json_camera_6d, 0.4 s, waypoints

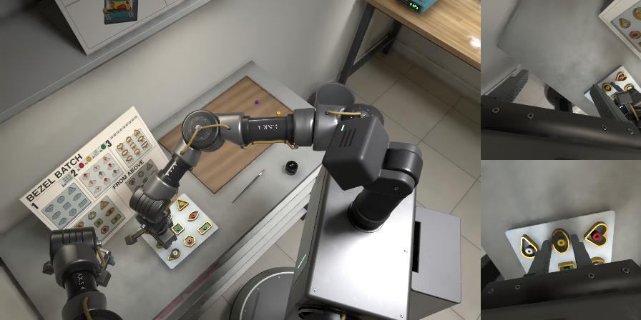R -250 259 1280, -5 52 85, -73 -60 33, 36. L -366 325 1045, -4 52 86, 27 -82 51, 110. Base. Camera 1267, 4 -52 -86
{"right": {"position": [-0.250, 0.259, 1.280], "rotation": [-0.686, 0.605, -0.404, -0.726, -0.605, 0.327], "gripper": 0.036}, "left": {"position": [-0.366, 0.325, 1.045], "rotation": [-0.961, -0.254, 0.106, 0.272, -0.818, 0.507], "gripper": 0.110}, "base": [0.000, 0.000, 0.000]}

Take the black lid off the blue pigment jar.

{"right": {"position": [-0.244, 0.247, 1.262], "rotation": [-0.674, 0.592, -0.441, -0.736, -0.590, 0.333], "gripper": 0.036}, "left": {"position": [-0.362, 0.326, 1.048], "rotation": [-0.936, -0.321, 0.148, 0.351, -0.794, 0.496], "gripper": 0.070}, "base": [0.000, 0.000, 0.000]}
